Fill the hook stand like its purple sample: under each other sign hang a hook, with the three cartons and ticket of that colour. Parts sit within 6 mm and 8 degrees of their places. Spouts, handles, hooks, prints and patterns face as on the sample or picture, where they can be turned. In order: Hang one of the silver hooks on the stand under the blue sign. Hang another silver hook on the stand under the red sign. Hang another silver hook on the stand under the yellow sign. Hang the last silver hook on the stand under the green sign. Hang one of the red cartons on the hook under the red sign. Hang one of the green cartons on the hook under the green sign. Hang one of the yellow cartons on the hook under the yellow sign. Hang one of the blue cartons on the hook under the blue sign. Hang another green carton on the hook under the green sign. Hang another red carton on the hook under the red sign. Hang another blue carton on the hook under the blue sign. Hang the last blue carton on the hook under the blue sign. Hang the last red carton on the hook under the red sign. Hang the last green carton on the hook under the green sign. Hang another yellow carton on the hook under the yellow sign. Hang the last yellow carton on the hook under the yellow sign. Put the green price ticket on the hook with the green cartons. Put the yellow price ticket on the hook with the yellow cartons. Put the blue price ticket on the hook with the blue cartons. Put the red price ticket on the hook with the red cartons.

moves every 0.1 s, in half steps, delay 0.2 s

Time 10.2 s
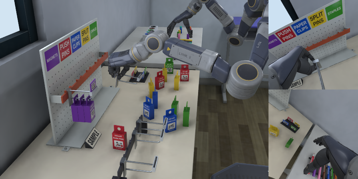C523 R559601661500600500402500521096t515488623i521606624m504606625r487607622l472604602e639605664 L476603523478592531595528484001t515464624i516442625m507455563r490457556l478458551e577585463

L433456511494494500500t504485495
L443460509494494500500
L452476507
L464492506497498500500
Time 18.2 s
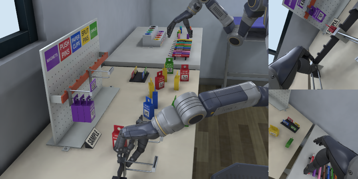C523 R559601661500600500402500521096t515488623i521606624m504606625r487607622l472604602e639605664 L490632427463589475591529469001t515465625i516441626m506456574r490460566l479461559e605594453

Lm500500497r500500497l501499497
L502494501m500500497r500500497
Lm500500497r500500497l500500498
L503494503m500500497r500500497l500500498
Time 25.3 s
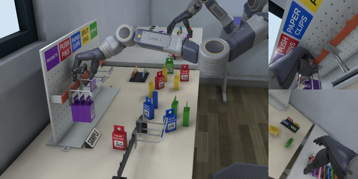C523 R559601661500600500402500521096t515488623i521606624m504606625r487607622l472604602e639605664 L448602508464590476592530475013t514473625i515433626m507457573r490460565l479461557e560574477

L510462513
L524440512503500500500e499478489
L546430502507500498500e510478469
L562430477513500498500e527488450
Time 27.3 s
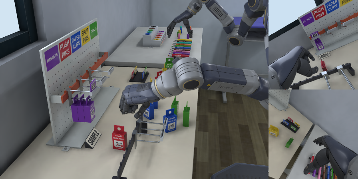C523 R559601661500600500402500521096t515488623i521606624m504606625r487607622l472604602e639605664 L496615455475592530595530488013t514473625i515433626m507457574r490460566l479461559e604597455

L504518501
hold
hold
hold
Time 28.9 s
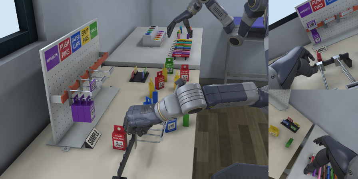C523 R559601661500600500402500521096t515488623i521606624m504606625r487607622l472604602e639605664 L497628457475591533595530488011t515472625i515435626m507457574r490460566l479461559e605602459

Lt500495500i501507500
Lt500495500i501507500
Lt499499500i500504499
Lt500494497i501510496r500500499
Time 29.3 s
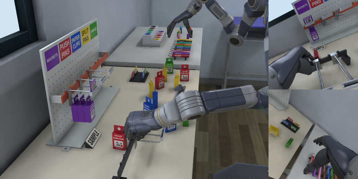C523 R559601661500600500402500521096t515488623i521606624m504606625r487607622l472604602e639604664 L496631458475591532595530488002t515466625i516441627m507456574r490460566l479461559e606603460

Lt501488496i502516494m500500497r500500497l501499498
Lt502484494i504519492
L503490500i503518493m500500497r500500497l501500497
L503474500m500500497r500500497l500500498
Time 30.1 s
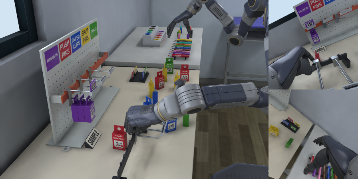C523 R559601661500600500402500521096t515488623i521606624m504606625r487607622l472604602e639604664 L497623458475591532595530488000t515465624i516444626m507456568r490460561l479460555e606601458

L547412522498500499500e529486478
L547416540e524490484
L539424559498500499500i503516494m500499498r500499498l500499498e515492489
L529434574e504492493
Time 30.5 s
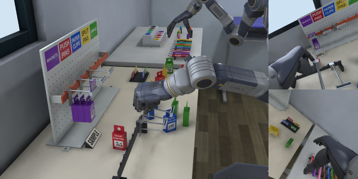C523 R559601661500600500402500521096t515488623i521606624m504606625r487607622l472604602e639605664 L506604463475592531595530488001t515466624i516444626m507456565r490459558l478459553e612598454

L515446587498500499500e490490494
L503456595m500500499r499499499e475486495
L492464598
L481472599498500499500
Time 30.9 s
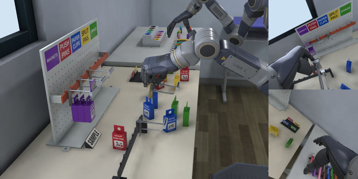C523 R559601661500600500402500521096t515488623i521606624m504606625r487607622l472604602e639605664 L509592481476592530595529488001t515466624i517444626m507455564r490458556l478459551e610596452

L472478600
L466484598
L459488594500500500500e429474515
L453492592t503483495r500499500
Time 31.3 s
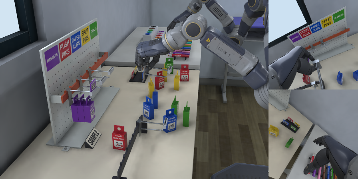C523 R559601661500600500402500521096t515488623i521606624m504606625r487607622l472604602e639605664 L503588502477593529595528488001t515466624i517444626m507455563r490458556l478459551e597592454

L449496591497500500500
L446500588
L440502586
L437504583499500502500e429470550
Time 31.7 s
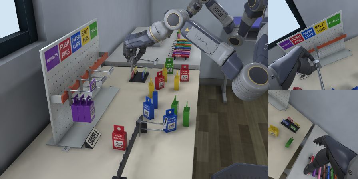C523 R559601661500600500402500521096t515488623i521606624m504606625r487607622l472604602e639605664 L492587522478593528596527487001t515466625i517444626m507455563r490457556l478459551e580586461

L434506578e433468553
L432510573498500499500e437470562
L430514566e444472565
L429514558499498502500
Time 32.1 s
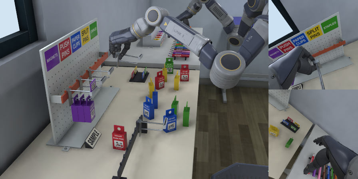C523 R559601661500600500402500521096t515488623i521606624m504606625r487607622l472604602e639605664 L477589539478594527596526487001t515466625i517444626m507455563r490457556l478459551e566580472

L437516543
L448518530
L466512513
L486504501
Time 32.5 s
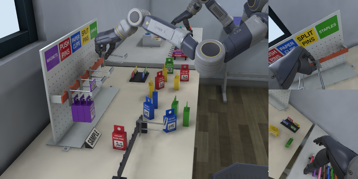C523 R559602661500600500402500521096t515488623i521606624m504606625r487607622l472604602e639605664 L463593550478594526596526487001t515466625i517444626m507455563r490457556l478459551e557576485

hold
hold
Lt504483494i502515494
L501500498
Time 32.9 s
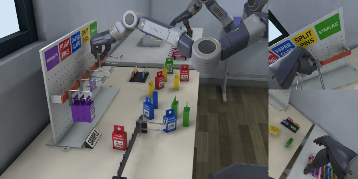C523 R559601661500600500402500521096t515488623i521606624m504606625r487607622l472604602e639605664 L461593551478594526596526487001t515466625i517444626m507455563r490457556l478459551e557575487

L498500499
L489506501
L477512502498498499500
L482514503
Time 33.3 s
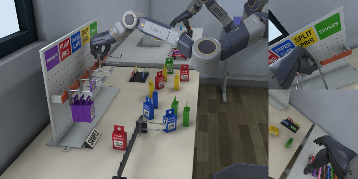C523 R559601661500600500402500521096t515488623i521606624m504606625r487607622l472604602e639605664 L459594551478594526596526487001t517466625i516444626m507455563r490457556l478459551e556575488

L494512500499500502500
L501514498500500503500
L501518498500500503500
L503518497502500504500
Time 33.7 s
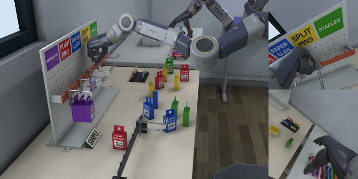C523 R559601661500600500402500521096t515488623i521606624m504606625r487607622l472604602e639605664 L457597551478594525596526488001t516466625i516444626m507455563r490457556l478459551e556575490

L504516498502500504500
L503514497505500504500e505510494
L503512497509500502500e505510494
L501508498
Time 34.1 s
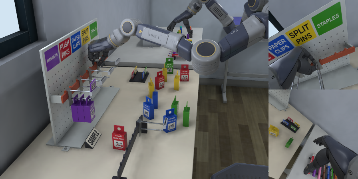C523 R559601661500600500402500521096t515488623i521606624m504606625r487607622l472604602e639605664 L458601551476593527595528488001t516466624i516444626m507455563r490457556l478459551e557578488

L501504498503500500500
hold
hold
Lt502487496i502512496
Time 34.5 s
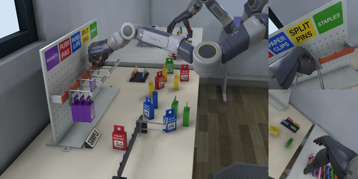C523 R559601661500600500402500521096t515488623i521606624m504606625r487607622l472604602e639605664 L458602551476593530595528488001t516465624i516444626m507455563r490457556l478459551e558579488

Lt501496499i501504499
L500500500500500500500t500501500i500499500
Lt500502500i499498500
Lt500503500i499497500
Lt500504500i499496500
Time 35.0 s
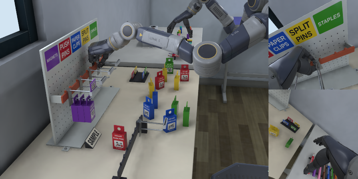C523 R559601661500600500402500521096t515488623i521606624m504606625r487607622l472604602e639605664 L457602551477593530595528488004t516468625i516442626m507455563r490457556l478459551e558579488

Lt500508500i500492500m500500502r500501502l500500503
Lt500508499i500493499m500501507r500502506l500501503
Lt500507499m500501505r500501504l501502506
Lt500504500m500502505
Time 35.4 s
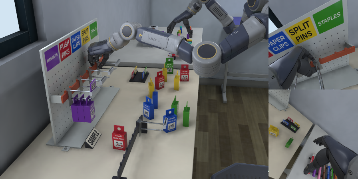C523 R559601661500600500402500521096t515488623i521606624m504606625r487607622l472604602e639605664 L457602551476593530595528488014t515474624i516435626m507456566r490458559l478459553e558579488

Lm500501504r500500502l500500503
Ll500500502
L503496497t500500501r500500502
L504476493m499499502r500500502
L507452482t500498500r500500502l501500501
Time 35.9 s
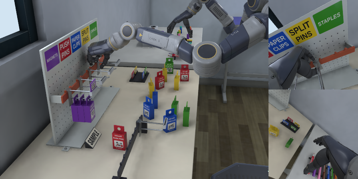C523 R559601661500600500402500521096t515488623i521606624m504606625r487607622l472604602e639605664 L457602551476593530595528488017t515477624i516433625m507457572r490459563l478460558e558579488

L523436470496500502500t500496500r500500502
L541434456490500502500
L552444439485500503500m500500501r500501501e518482445
L557462425480500504500t500499500r500501501e529488435
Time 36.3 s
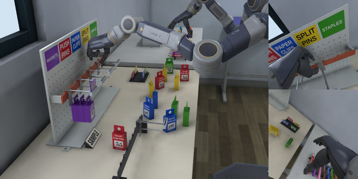C523 R559602661500600500402500521096t515488623i521606624m504606625r487607622l472604602e639605664 L460592546476593528595529488015t515475625i516433625m506457574r490459565l479461559e559576482

L556490416479500506500e539506436
L556514413479502503500e548516438
L554530415479502503500
L556540419479502503500
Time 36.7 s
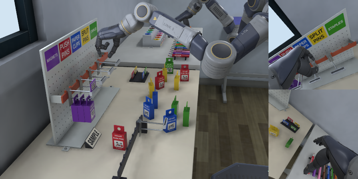C523 R559602661500600500402500521096t515488623i521606624m504606625r487607622l472604602e639605664 L472586530472595514594530484014t515474625i516433625m506457574r490460566l479461559e567576468

L558546423479500503500
L557548425480500504500
L557552427479500506500e575534464
L557556430478500505500
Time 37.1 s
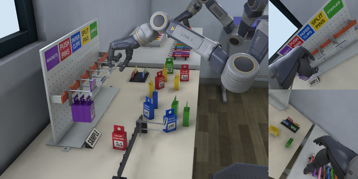C523 R559601661500600500402500521096t515488623i521606624m504606625r487607622l472604602e639605664 L484595512469595499593530478014t515474625i516433625m506457574r490460566l479461559e582585458

L557558433479502503500
L557562436480502504500
L551562441480500504500
L541562449482500503500e571526500
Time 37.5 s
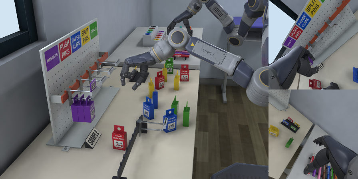C523 R559601661500600500402500521096t515488623i521606624m504606625r487607622l472604602e639605664 L496607496465592485591530473014t515474625i516433625m506457574r490460566l479461559e601593453

L527556460489500501500
L513546472494500500500
L505526485
hold
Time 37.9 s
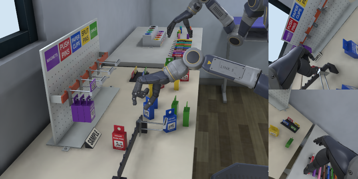C523 R559601661500600500402500521096t515488623i521606624m504606625r487607622l472604602e639604664 L503620485463589475591529470014t515474625i516433625m506457574r490460566l479461559e614599454

hold
L503498500
L501502498
L498518490
L495536485t500495500i500503500
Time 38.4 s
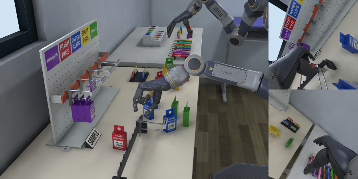C523 R559601661500600500402500521096t515488623i521606624m504606625r487607622l472604602e639604664 L503622484463589474591529469014t515474625i516433625m506457574r490460566l479461559e614599454

L495540485t500494500i500504500
L495534488
L498518493t500495500i500504500
Lt500495500i500504500
